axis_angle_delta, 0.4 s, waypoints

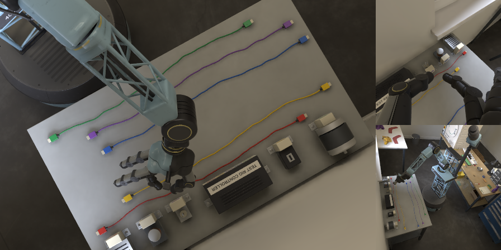R 822 -92 232, 31 -50 -81, -85 -53 1, 20, tips 0 -23 176, 30 125 157, 0 20 178, -30 125 157. Base. Camera 820 -11 1486, -6 6 -100, 72 70 0

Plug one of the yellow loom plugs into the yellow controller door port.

position: -2.1 -4.2 -1.8; rotation: -0.11 0.03 -0.99 26.6; gripper: 2.1; thumb: 0.0 0.0 0.0; index: 0.0 0.0 0.1; middle: 0.0 0.1 0.0; ring: 0.0 0.0 0.1
base: 0.0 0.0 0.0
